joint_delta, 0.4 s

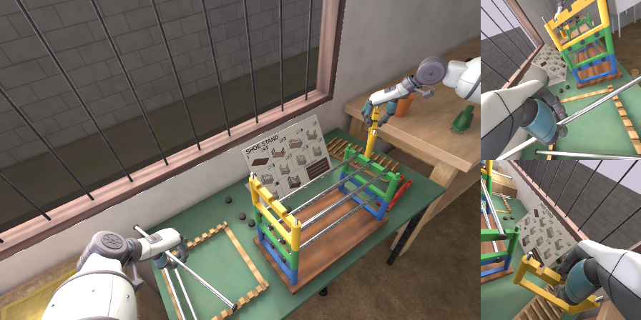R joints 55 66 -43 98 80 -56 -12, 702 -401 275, 3 2 -100, 83 56 4, 12, tips 22 42 153, 33 75 154, 9 75 154. L joints 80 70 -83 77 124 -59 -75, 666 510 204, 1 -3 -100, -40 92 -3, 8, tips 21 -43 153, 34 -71 155, 9 -72 154. Torso joints 542. Base. Camera 211 444 918, 68 -30 -67, -51 -85 -13

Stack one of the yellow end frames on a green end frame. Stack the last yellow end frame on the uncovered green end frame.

R531492514534615414345488t501510497i499495499m499496498 L560569500618406572762492t501489496i499506497m500505498 B500500500
